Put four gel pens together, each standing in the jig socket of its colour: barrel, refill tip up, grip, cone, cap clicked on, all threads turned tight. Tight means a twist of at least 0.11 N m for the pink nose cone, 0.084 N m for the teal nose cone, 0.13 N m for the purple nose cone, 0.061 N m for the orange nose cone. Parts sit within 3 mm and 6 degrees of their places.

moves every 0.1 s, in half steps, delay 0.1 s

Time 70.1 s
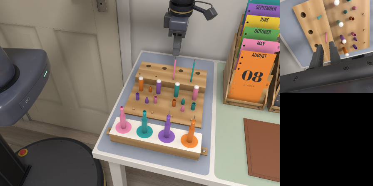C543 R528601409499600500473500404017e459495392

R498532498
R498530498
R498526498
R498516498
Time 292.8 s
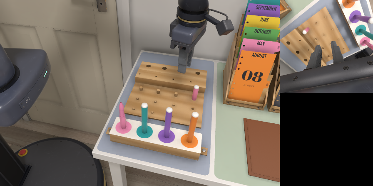C543 R530593378499600500450500413025e456489376

R557554550500480498500
R545560541502482498500
R531562529502482498500
R519558517500482500500
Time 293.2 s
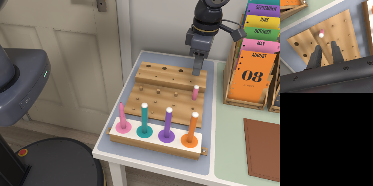C543 R542605388499600500463500407025e467503381

R509550509500484500500
R503540504500488498500
R500526500502494498500
R498518498
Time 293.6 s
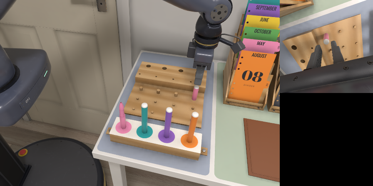C543 R544615390499600500473500404025e472511383

R498508498500500500500
hold
hold
R500498498
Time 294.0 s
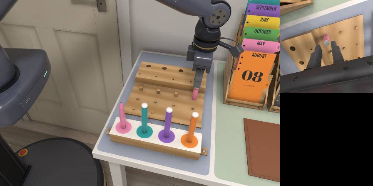C543 R544617390499600500474500404025e473513383

hold
R498502498
R498512498
R498524498
R498532498
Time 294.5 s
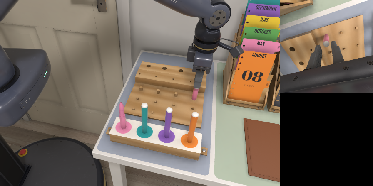C543 R544619390499600500473500404025e473513383

R498536498
R500528500
R498518500
R498508500
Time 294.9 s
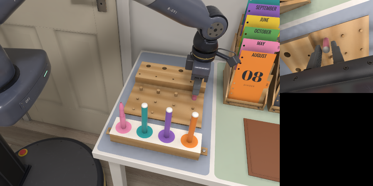C543 R544626390499600500473500404025e475518383

hold
hold
R498498498500500500475
hold
